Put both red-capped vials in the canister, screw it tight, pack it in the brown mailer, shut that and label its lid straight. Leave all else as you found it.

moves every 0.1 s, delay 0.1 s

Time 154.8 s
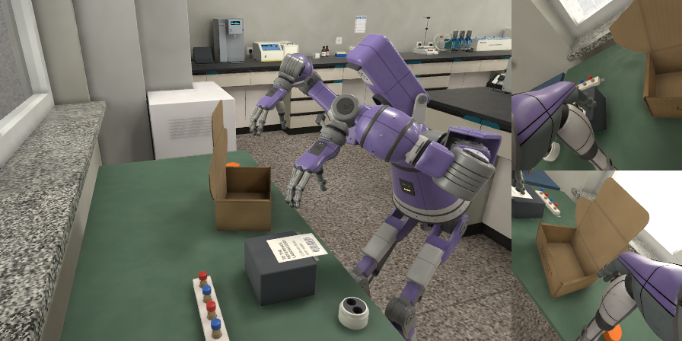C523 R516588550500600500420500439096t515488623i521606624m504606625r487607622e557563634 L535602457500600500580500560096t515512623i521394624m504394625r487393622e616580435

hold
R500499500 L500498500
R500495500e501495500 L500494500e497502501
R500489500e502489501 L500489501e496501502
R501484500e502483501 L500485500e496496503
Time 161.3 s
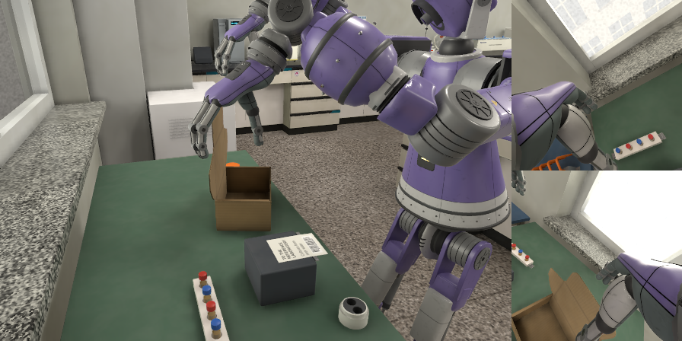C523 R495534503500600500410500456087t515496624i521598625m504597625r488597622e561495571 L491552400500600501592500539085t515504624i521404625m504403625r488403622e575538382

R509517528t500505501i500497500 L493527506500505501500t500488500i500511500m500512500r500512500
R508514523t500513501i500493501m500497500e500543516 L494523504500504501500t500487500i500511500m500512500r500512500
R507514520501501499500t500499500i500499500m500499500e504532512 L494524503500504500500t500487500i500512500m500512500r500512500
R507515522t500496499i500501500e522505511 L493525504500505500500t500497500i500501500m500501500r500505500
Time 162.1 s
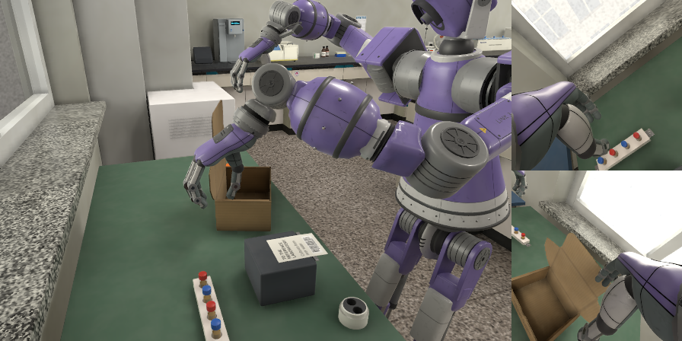C523 R503550528500600500409500459080t515499624i521594626m504594625r488595622e578513587 L485579405500600500598500522038t516478624i521426625m504424625r488424622e575552384

R503540545500502499500 L486553510500510501500t500501500i500499500m500502500
R499543544501502499500 L486555510500510501500i500499500
R497545541501502500500 L487552509499510500500i500499500e496515516
R496547541501502500500e506502501 L487550509499509500500e495511519
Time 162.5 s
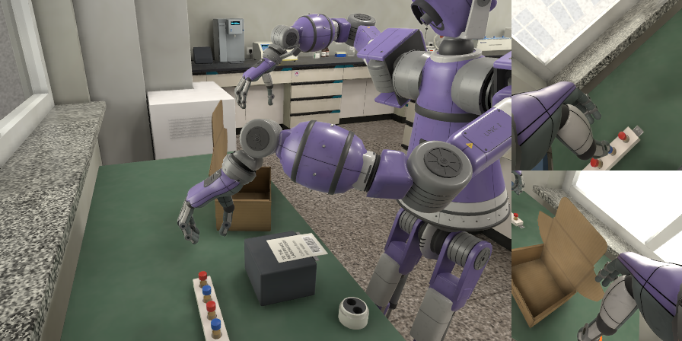C523 R504567546500600500408500461080t515499624i521594626m504594625r488595622e592513588 L479601409500600500600500507039t515480624i521426625m504426625r488425622e575562389

R496547542500502500500 L490539507500507501500
R495547542500502500500 L493528505500505501500
R491547537500502500500 L496515502500503500500
R486548531501502500500
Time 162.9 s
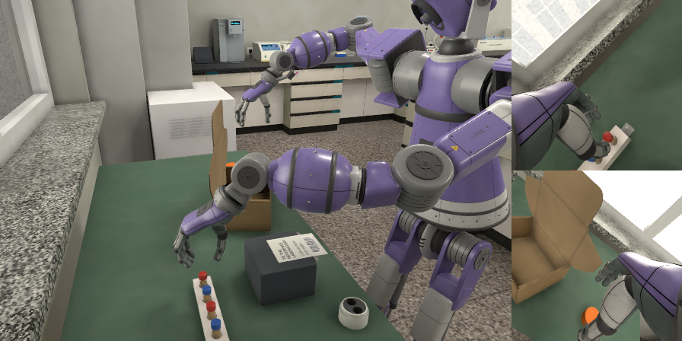C523 R501587564500600499407500464080t515499624i521594626m504594625r488595622e593516590 L475616412500600500600500497039t515480624i521426625m504426625r488425622e573565397

R478547523501502500500
R470549516501502500500 L500500500
R467547511501502500500
R466546509501502500500
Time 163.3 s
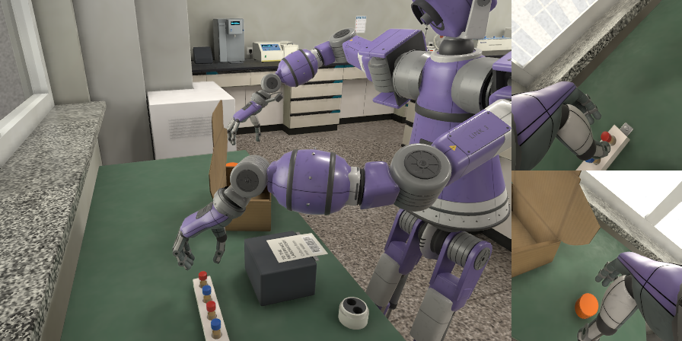C523 R491608573500600500406500466080t515499624i521594626m504594625r488595622e582525590 L475617412500600500600500497039t515480624i521426625m504426625r488425622e572566398

R471537507500502501500
R479526504
R488513502
R496505501501501500500
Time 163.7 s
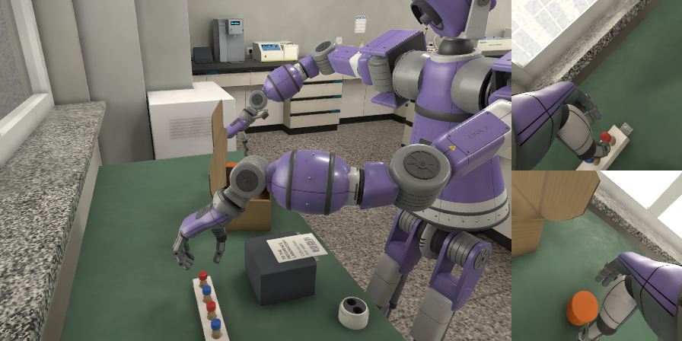C523 R481622576500600499405500468080t515499624i521594626m504594625r488595622e567535587 L475617412500600500600500497039t515480624i521426625m504426625r488425622e572566398

R499501500
R500500499500500500500
hold
hold
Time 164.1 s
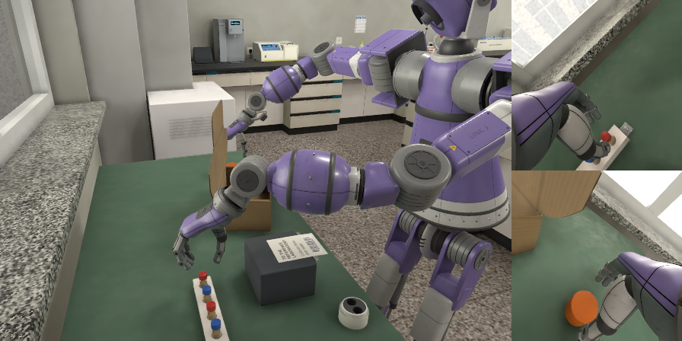C523 R480622576500600500405500469080t515499624i521594626m504594625r488595622e565535586 L475617412500600500600500497039t515480624i521426625m504426625r488425622e572566398

R500500500t500502500i500501500m500499500 L500501500r500501500
R500503500t500505500i500496500m500495500r500495500 L500505500t500496500i500505500m500505500r500505500
R500508500t500505500i500496500 L500511500
R500513500 L500516500i500502500m500501500
R500515500t500503501i500501500m500499500 L499517500t501484497i500508498m500504499
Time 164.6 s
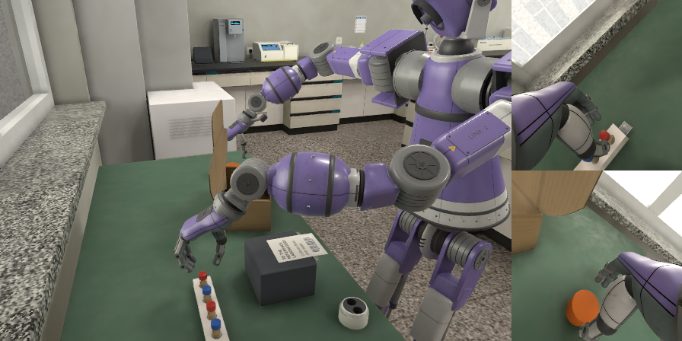C523 R480624576500600500405500469073t515503624i521591626m504590625r488591622e565536586 L475619412500600500600500497033t515477624i521429625m504430625r488429622e572566399

R500515499t500501500i500498500 L500515500t500499500i500501500m500501500
R500514499 L500511500t500490498i500507499m500505499
R500510501 L500506499t499507502i500497501m500499501
R500507500
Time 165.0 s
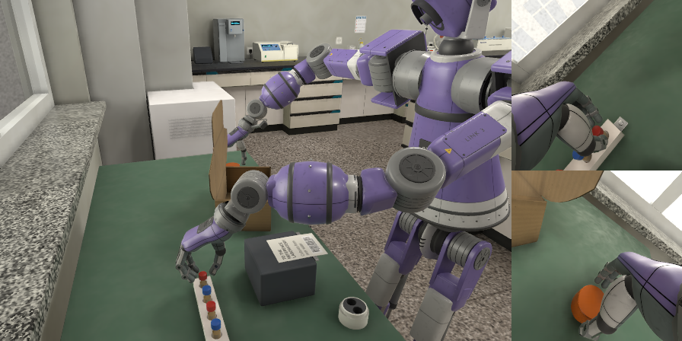C523 R480630576500600500405500469069t515505624i521590626m504589625r488590622e562538585 L475626412500600500600500497022t516470623i521433625m504432625r488430622e572568401

hold
Lt500503500m500499500
hold
hold
hold
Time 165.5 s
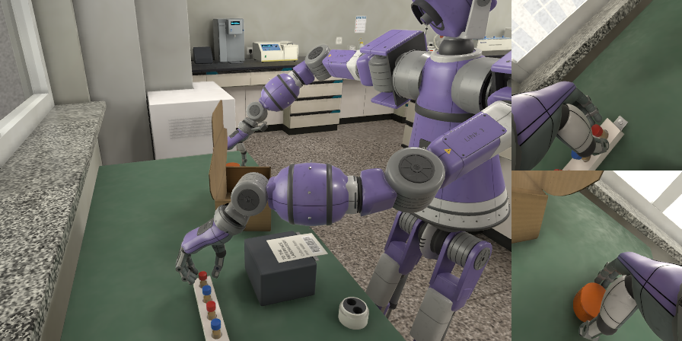C523 R480632576500600500405500469069t515505624i521589626m504589625r488590622e561539584 L475626412500600500600500497030t515476624i521431625m504431625r488430622e572568401

hold
hold
hold
L499500500
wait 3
Rt500506500i500497500m500495500r500495500 Lt500495500i500505500m500505500r500505500
hold
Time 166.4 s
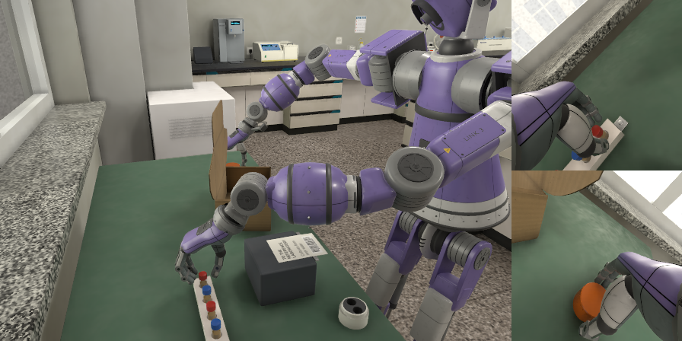C523 R480632576500600500405500469069t515505624i521589626m504589625r488590622e561539584 L475626412500600500600500497030t515476624i521431625m504431625r488430622e572568402

Rt500506500i500496500m500495500r500495500 Lt500495500i500505500m500505500r500505500
Rt500505500i500496500m500495500r500495500 Lt500496500i500505500m500505500r500505500
Rt500504500i500496500m500495500r500495500 Lt500496500i500505500m500505500r500505500
Rt500504500i500496500m500495500r500495500 Lt500496500i500505500m500505500r500505500
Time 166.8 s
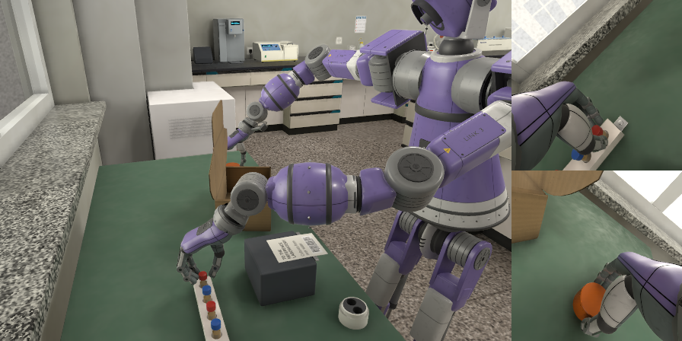C523 R480632576500600500405500469057t515512624i521585626m504583625r488584622e561539584 L475626412500600500600500497018t515470624i521437625m504437625r488436622e572568402

Rt500504500i500496500m500495500r500495500 Lt500496500i500505500m500505500r500505500
Rt500499500i500496500m500500499r500495500 Lt500501500i500505500m500500499r500505500
Rt500502500i500499500m500499500 Lt500501500i500506500m500500499r500505500
Rt500508499i500498499m500498499 Lt500497499i500501499m500502499r500506500
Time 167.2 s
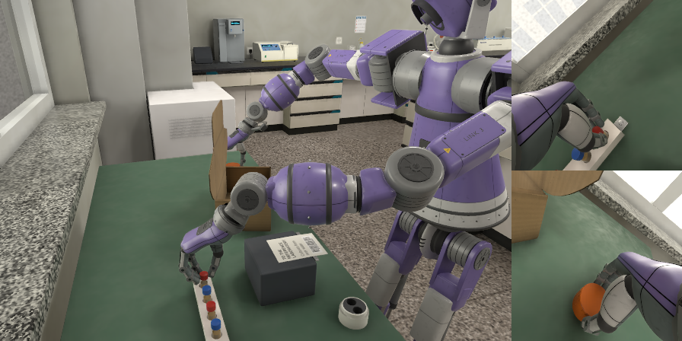C523 R480632576500600500405500469053t515513624i521581626m504579625r488577622e561539584 L474626412500600500600500497012t515468625i521443626m504440626r488443622e572568402

Rt500514498i500495499m500496499 Lt500490498i500502499m500504500
Ri500494499m500496499 Lt501489497m500504499
Rt501513499i500492500m500494500r500499500 Lt501489497i500504498
Rr500498500 Li499506498m500506498
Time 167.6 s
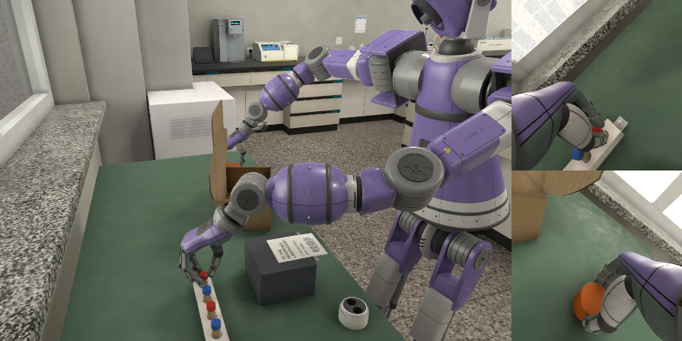C523 R480632576500600500405500469051t515515624i521581625m504580625r488576622e561539584 L475626412500600500600500497010t515466624i521443626m504440626r488448622e572568402

Rm500494499
Lt500492498
Lm501506497
R500499500 L500498500
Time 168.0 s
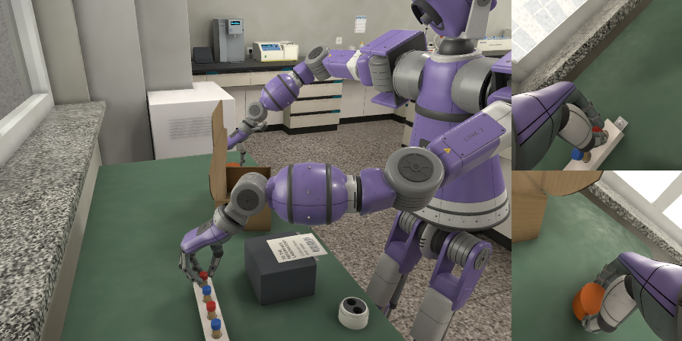C523 R480632576500600500405500469050t515515624i521581626m504579625r488574622e561539584 L475626412500600500600500497009t516466624i521444625m503440626r488449622e572568402

R500495500 L500496500
R503488499500499500500 L500492500
R507480496500497500500 L500487500t500491497i500502499
R515474491500492500500 L501482499
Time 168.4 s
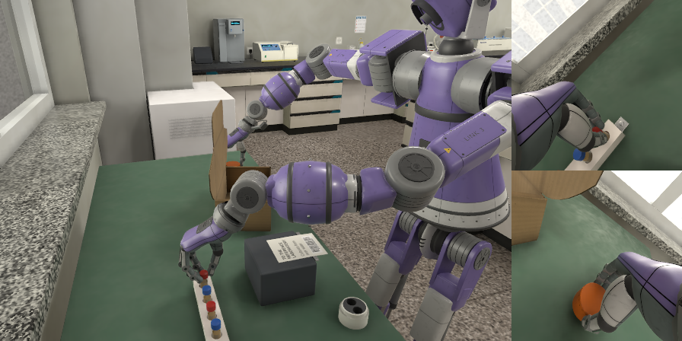C523 R481629575500600500405500468050t516515624i521581626m504579625r488574622e563538585 L474624412500600500600500497008t516466624i521446625m504441626r488449622e572568401

R526470484500487500500 L502476499
R536467479500482500500 L507471497500501500500
R542467475499479500500 L515466494500502500500
R540468469499477499500 L527466488500504500500e520497463
